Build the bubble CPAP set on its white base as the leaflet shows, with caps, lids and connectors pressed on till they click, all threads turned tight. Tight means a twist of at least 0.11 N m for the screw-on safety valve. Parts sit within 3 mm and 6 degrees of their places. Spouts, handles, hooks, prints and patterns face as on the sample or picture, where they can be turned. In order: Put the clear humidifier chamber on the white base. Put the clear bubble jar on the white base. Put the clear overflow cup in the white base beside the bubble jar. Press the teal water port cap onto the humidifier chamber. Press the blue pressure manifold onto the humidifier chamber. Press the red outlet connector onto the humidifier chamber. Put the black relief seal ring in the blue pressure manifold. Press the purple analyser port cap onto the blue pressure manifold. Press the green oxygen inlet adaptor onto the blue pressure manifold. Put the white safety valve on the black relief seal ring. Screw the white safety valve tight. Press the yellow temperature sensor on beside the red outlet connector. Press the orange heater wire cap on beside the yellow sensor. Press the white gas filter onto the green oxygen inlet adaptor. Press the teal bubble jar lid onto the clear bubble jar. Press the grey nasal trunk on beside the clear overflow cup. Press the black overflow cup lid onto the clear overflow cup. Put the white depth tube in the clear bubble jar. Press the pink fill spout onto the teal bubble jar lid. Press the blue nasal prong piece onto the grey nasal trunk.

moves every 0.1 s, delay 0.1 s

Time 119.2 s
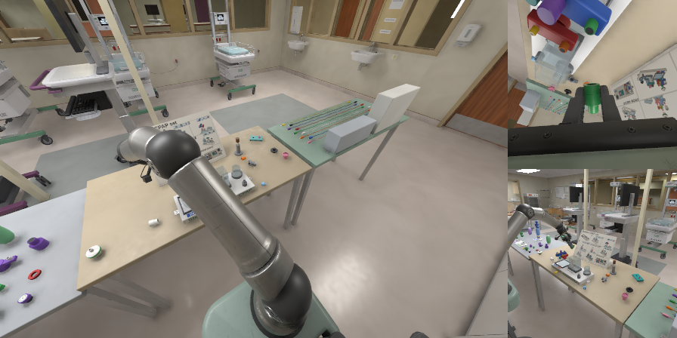C543 R423632393552571547417531546021e459554316

R492497477527507495500
R492500478526506496500
R492504480525504497500
R493509483521503498500
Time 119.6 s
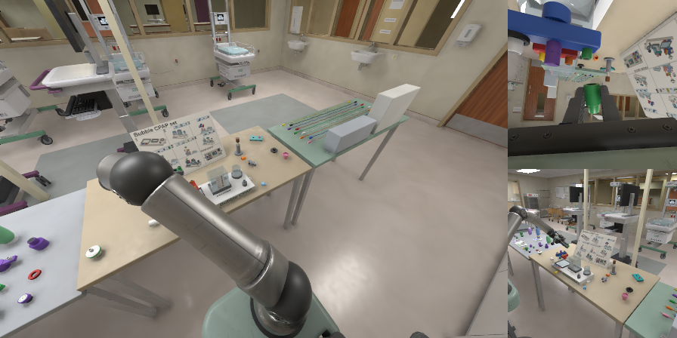C543 R420631384561547563424516562021e448558304

R495512487515502498500
R498508494507501499500
R500503498502500500500
R501500500
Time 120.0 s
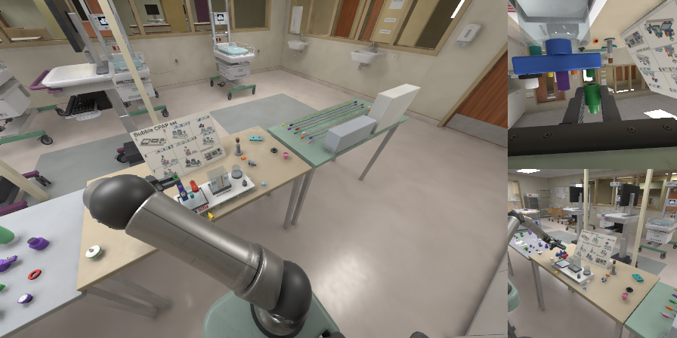C543 R417635377565526571426500568021e441565298

hold
hold
R500501501500501499500
R500502501
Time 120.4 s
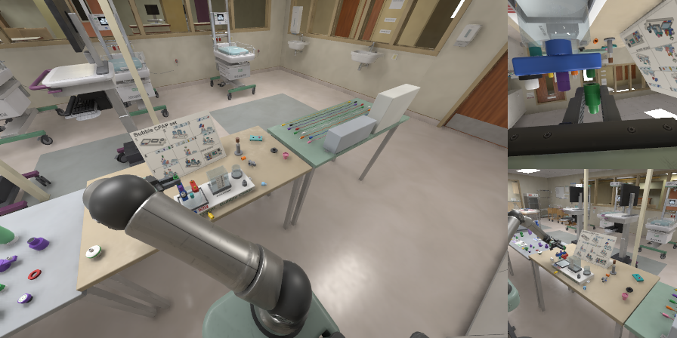C543 R417635377565526571426500568021e440565298

R500504500
R500505500
R499506500
R500506500
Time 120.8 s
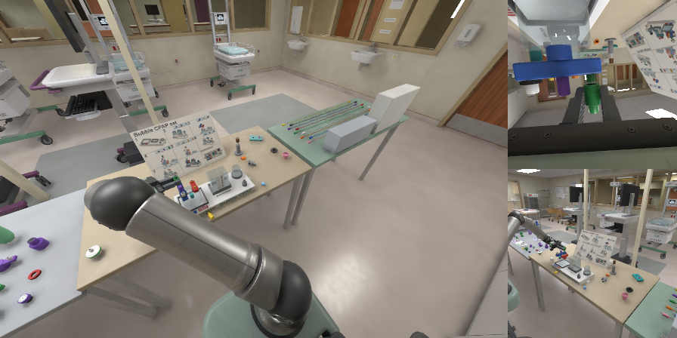C543 R417637378566525571427501568021e440566298

R500505500
R500505500
R500507500
R500509500
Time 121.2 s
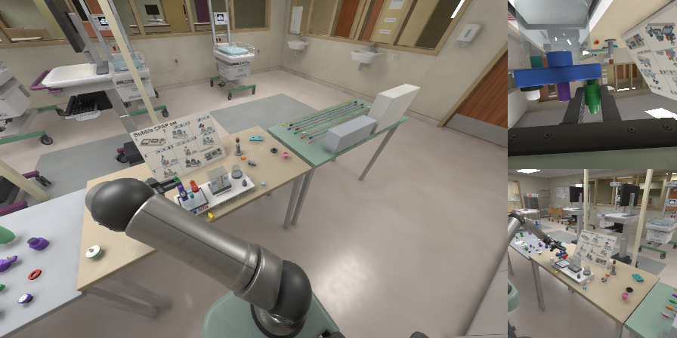C543 R417638378566524571427500568021e439568299

R500510500
R500511500
R500513500
R500515500
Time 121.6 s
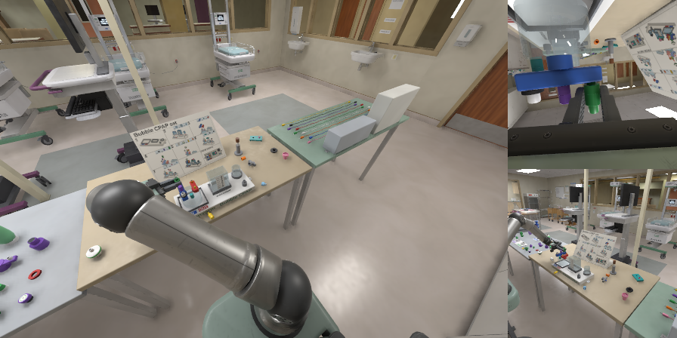C543 R417639378566523571427500568021e438569299

R500517500
R500516500
R500518500
R499501501499500501500
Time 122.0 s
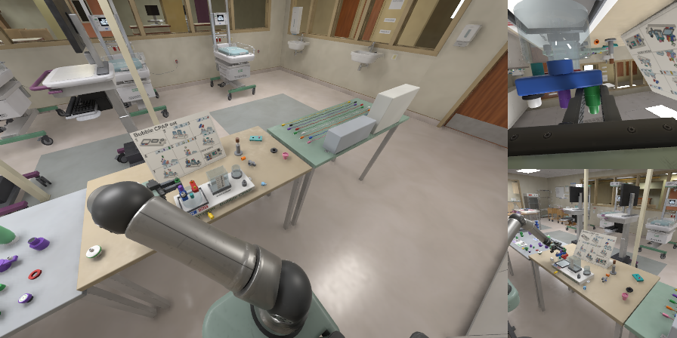C543 R417641378567522571427500568021e437570299

R499499500497500501500
hold
R500500500
hold
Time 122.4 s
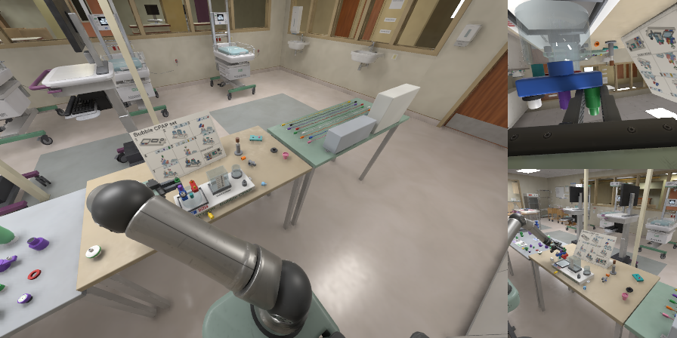C543 R417640378566524571427500568021e438569299

hold
R500500499499500501510
R500500499499500501509
hold
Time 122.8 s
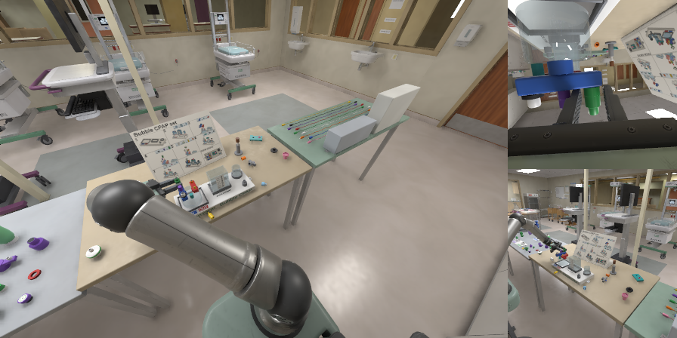C543 R417640377566525571427501568031e438569299

hold
R499498499
R494490494
R490480489499501501500
R491471487498503503500
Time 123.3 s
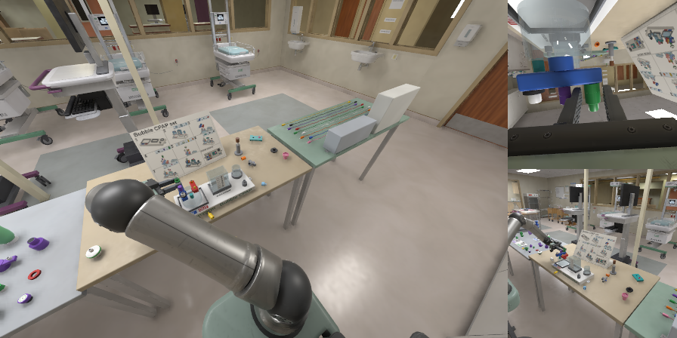C543 R416639376566525570427501568030e438568298

R495470489498504504516
R499483492497505504500
R501495495497506504500
hold
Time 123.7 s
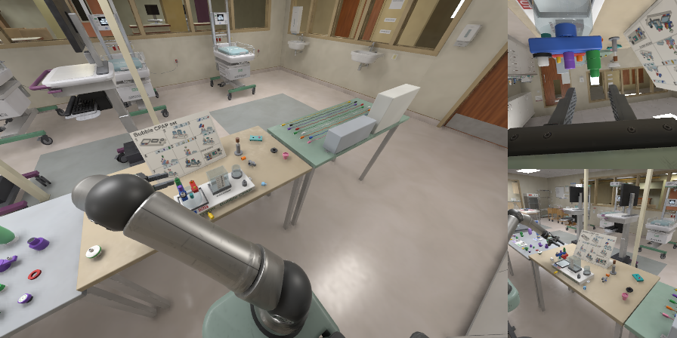C543 R414628372569531566431499572046e441563297

R501500500500501501500
hold
hold
hold
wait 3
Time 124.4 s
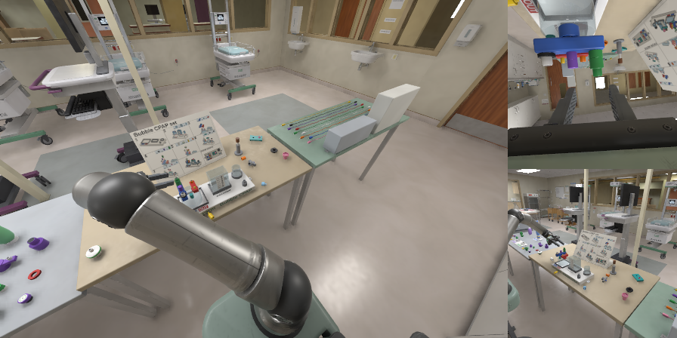C543 R414628371570534563433499575046e442562297

hold
R501500500
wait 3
B500506500
B500519500
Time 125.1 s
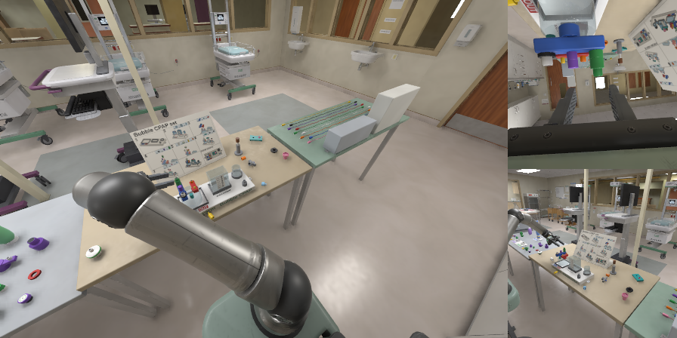C543 R414628371570534563433499575046e442562297

B499534501
B499546501
B500552501
B500552500
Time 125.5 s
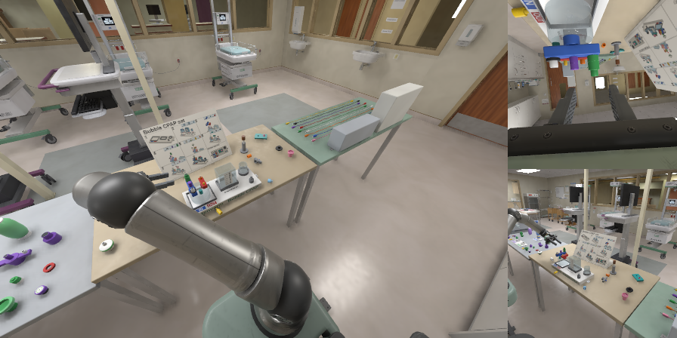C543 R414628371570534563433499575046e442562298

B499545500
B499533501
B500518501
hold
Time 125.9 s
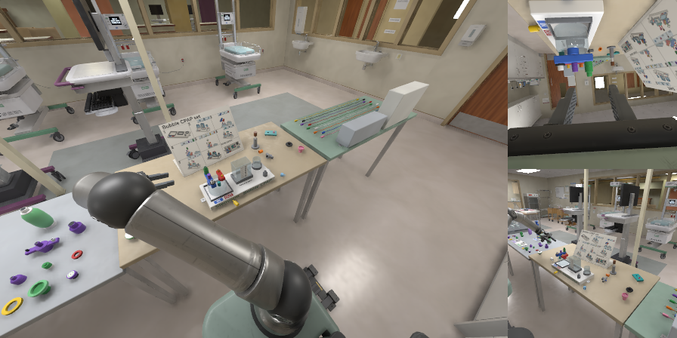C543 R414628371570533563433499575046e442562298

hold
hold
hold
hold
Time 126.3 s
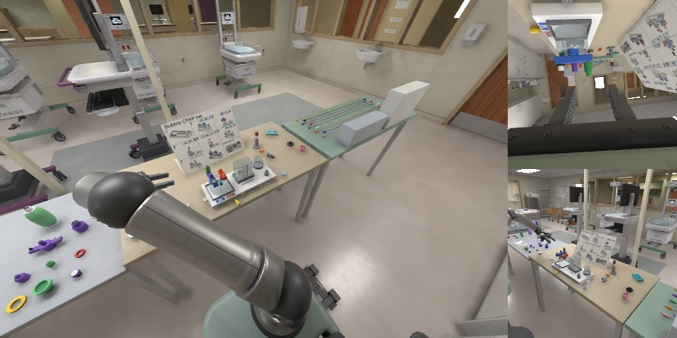C543 R414628371570534563434499575046e442562297

R501513497499503502500
R501528495497507504500
R501542493496510505500
R502550490495512506500
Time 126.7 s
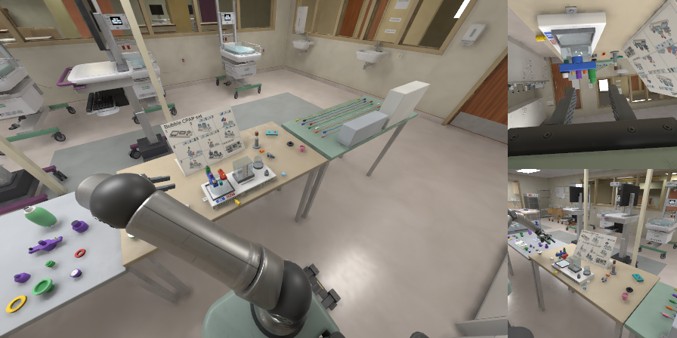C543 R415634370572537559437498578046e440565299

R502552489495513506500
R502549490496513506500
R501540491497511504500
R501529493497509503500
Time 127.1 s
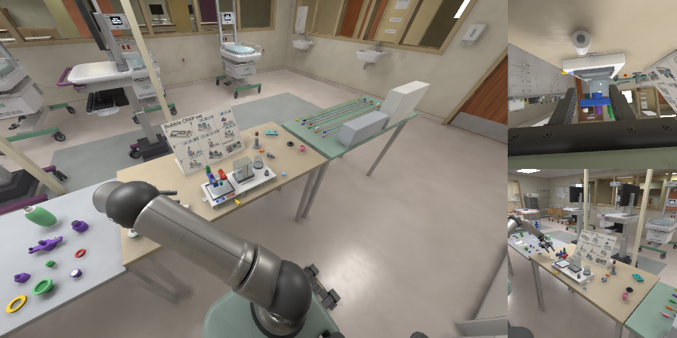C543 R415656365578547541454499589046e436578305

R501516497
R500505499
hold
R500500500
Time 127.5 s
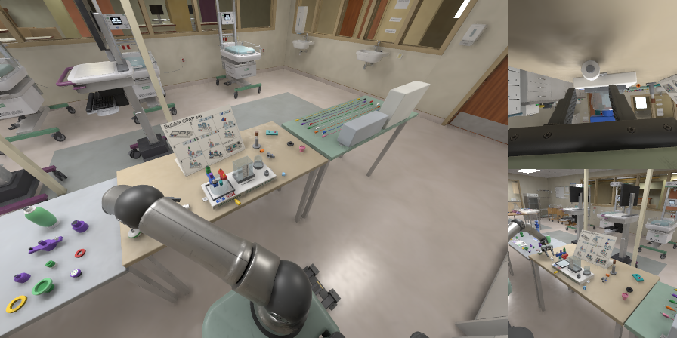C543 R416664364580550534461500592046e434584308

hold
R501505501500501500500
R503511502
R504515502
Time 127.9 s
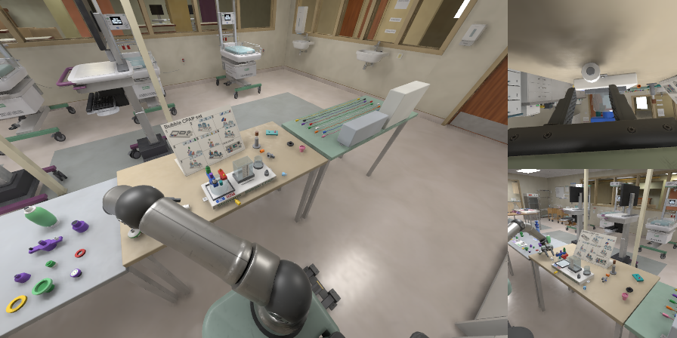C543 R416666364580550533462500592046e434584308

R504515502
R503513502
R503509501
R502506500
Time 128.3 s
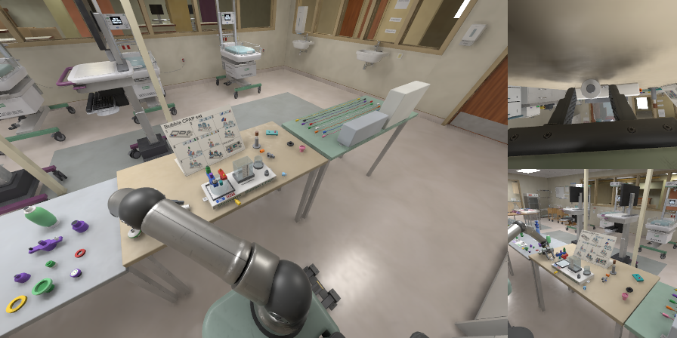C543 R418672365580550533462500592046e433588309

R501504500
hold
R500501500
R500500500501500500460
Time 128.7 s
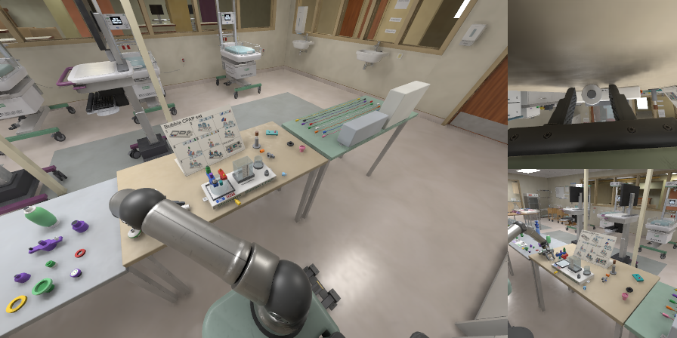C543 R418673365580550533462500592046e433589310

R500500500501500500460
R500500500500500500460
hold
hold
hold
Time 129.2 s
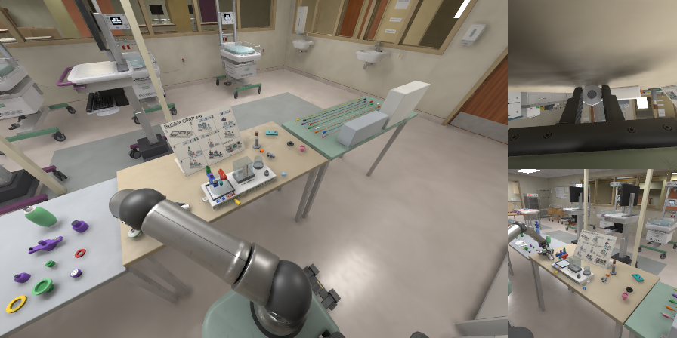C543 R418673365580550533462500592026e433589310

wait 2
R498487499499500501500
R497473499497500502500
R504462501490498505500
R512457505484497508500
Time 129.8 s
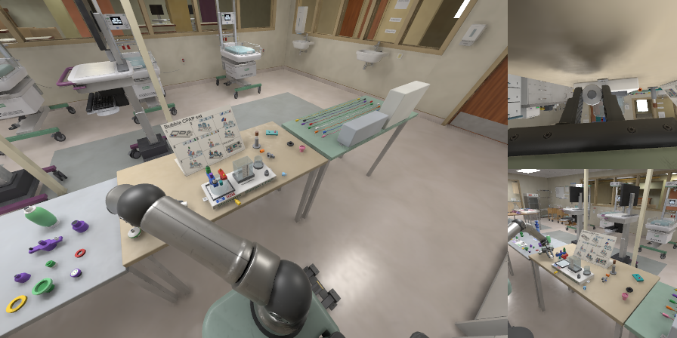C543 R417667365579552532462501592026e435584309

R517454507481496510500
R518455507480495511500
R520455507479494513500
R521457508478493514500
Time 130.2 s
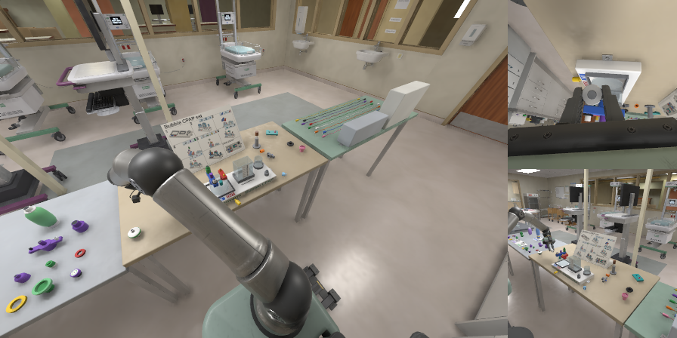C543 R424648367568570521454520587026e450561314

R522464508478492515500
R522471508478491516500
R522478508479490517500
R521485509480490518500
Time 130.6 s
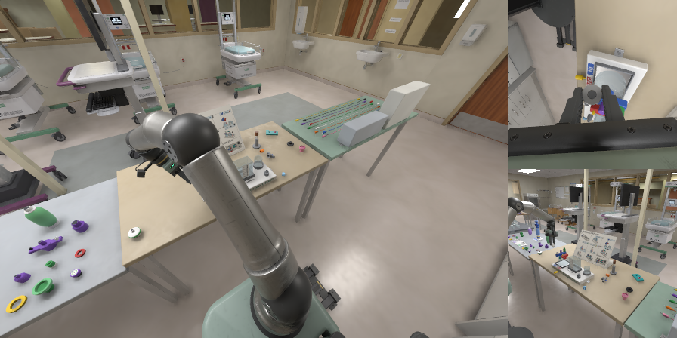C543 R435630371545589499435534568026e471545318

R521491508480489519500
R522495508481489520500
R522499508482489520500
R521501508483489521500
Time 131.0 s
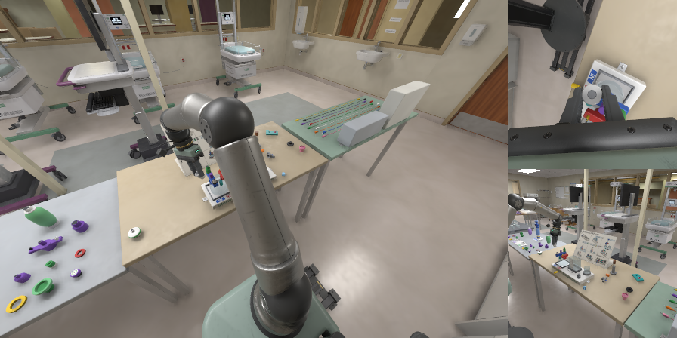C543 R445626375520595476416529545026e487540324

R521505508484489522500
R520507508486490521500
R516511506489492517500
R511513504492495513500
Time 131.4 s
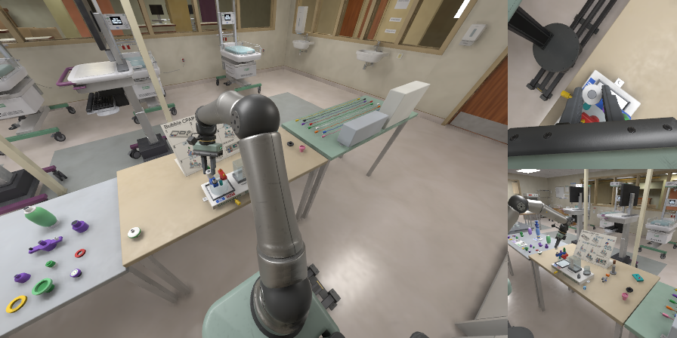C543 R453629378495590456404508527026e500542332

R506509502496497507500
hold
hold
R499504500501501499505
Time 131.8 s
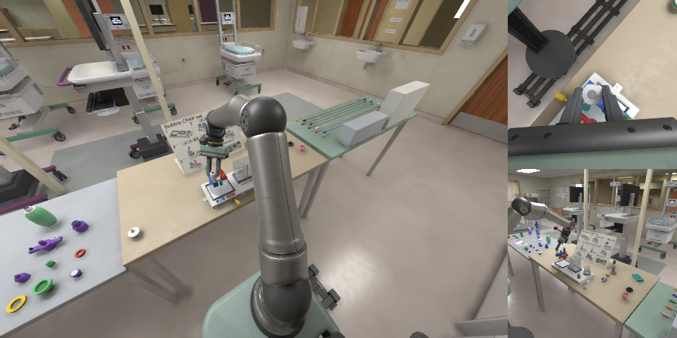C543 R456632379489586451403500522026e505545337

R499507500
R499507500
R500506501
R500506500
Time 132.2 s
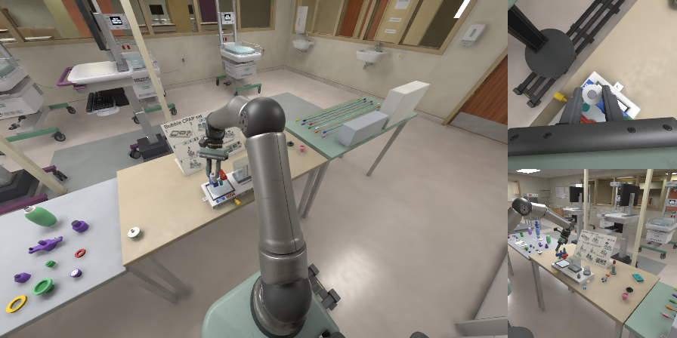C543 R455634379489587452403501523026e504545337

R500506500
R500506500
R500505500
hold
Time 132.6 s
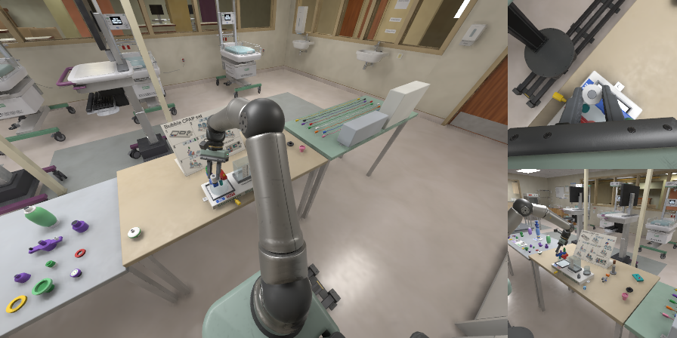C543 R455637379489587452403500523026e504546338

hold
R499503500500509500500
R499503501500518500500
R499503501500522500500
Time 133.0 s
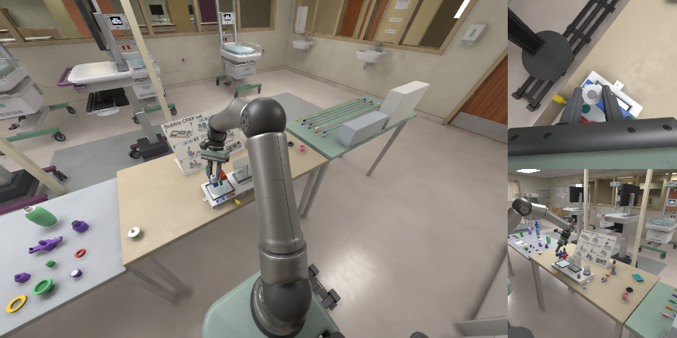C543 R455637379484587453405500532026e505545337

R499503501500522500500
R500502501500515500500
hold
hold
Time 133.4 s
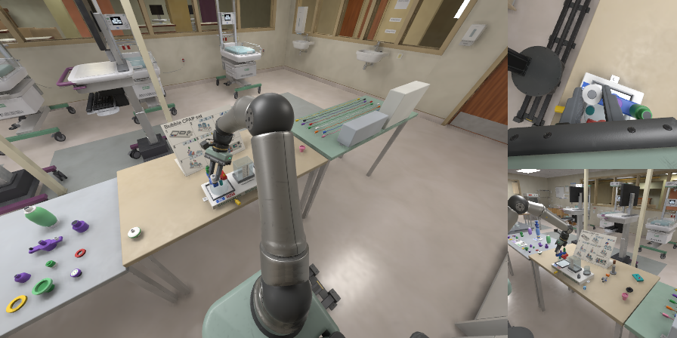C543 R455637379473587458416500555026e508542334

R500500500
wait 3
R500500500500500500510
hold
hold
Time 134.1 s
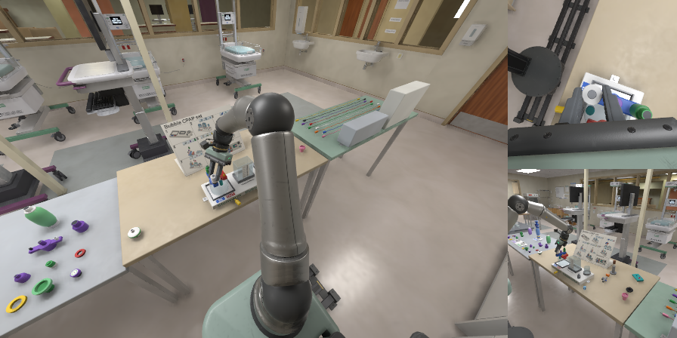C543 R455637379473587458416500555037e508542333

R501491501
R501481503
R501477503506500496500
R501480501514500491509
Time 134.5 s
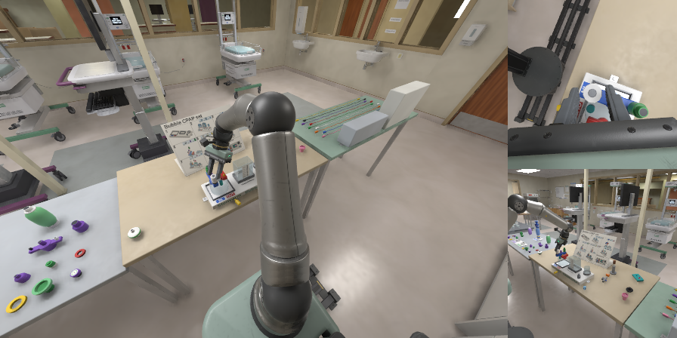C543 R455633379473587458417500555036e508541332

R500487499519500488500
R500495500521500486500
R499500500521500486500
R499500499520500487500
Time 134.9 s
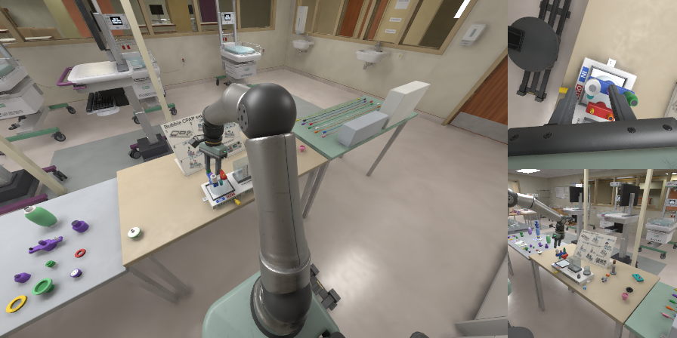C543 R456627380489598483417500555045e504532319

R500500500517500489500
R499500500513500491500
R500499500507500495500
hold
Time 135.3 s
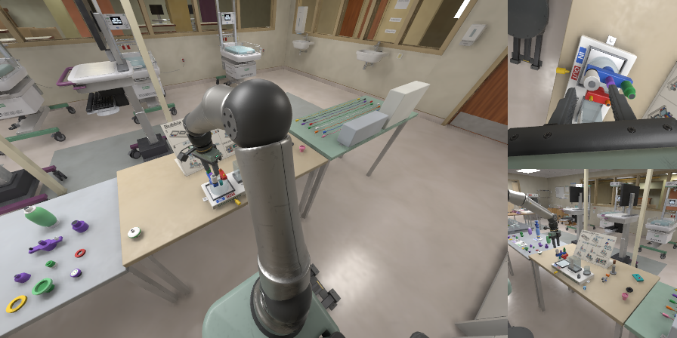C543 R455627380506599509417500555045e501529309

R501500500501500500500
hold
hold
R500506501
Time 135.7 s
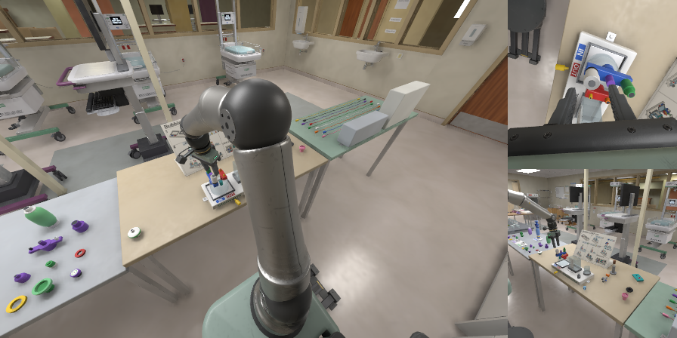C543 R455627379507599512417499555045e500528308

R500512501499500499500
R501515501
R501515501
R501513501500499500500
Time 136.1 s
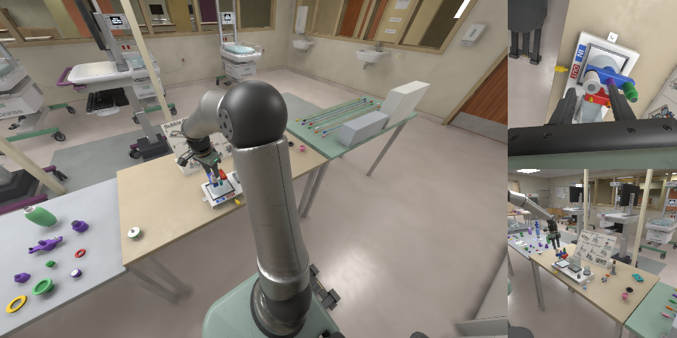C543 R456631380508599511417501555045e499529310

R500510501
R500507500
R500504500500500500476
hold
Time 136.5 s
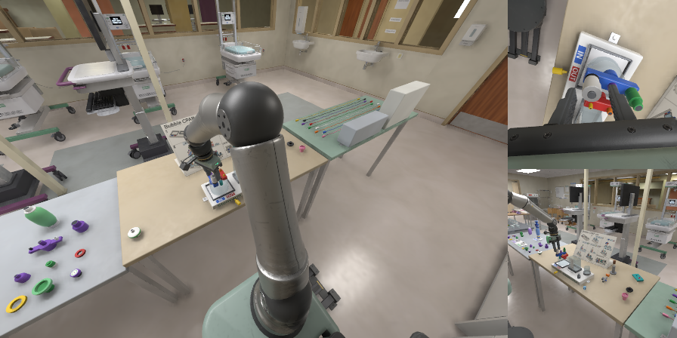C543 R456636380508599511416501554045e498531312

hold
hold
R500500500500502500500
R500501500500511500500
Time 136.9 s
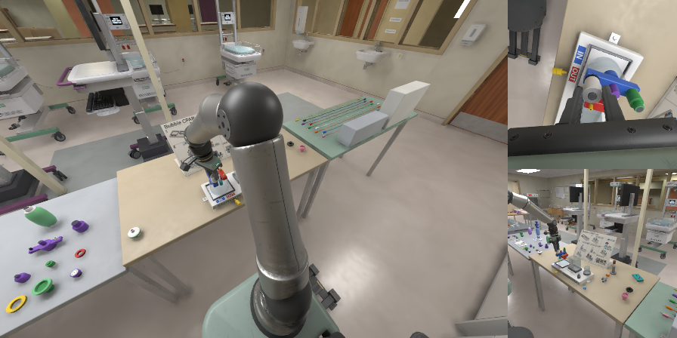C543 R456636380508599511416501555026e498531313

R500501500500522500500
R500501500500534500500
R500501500500544500500
R499501500500547500500
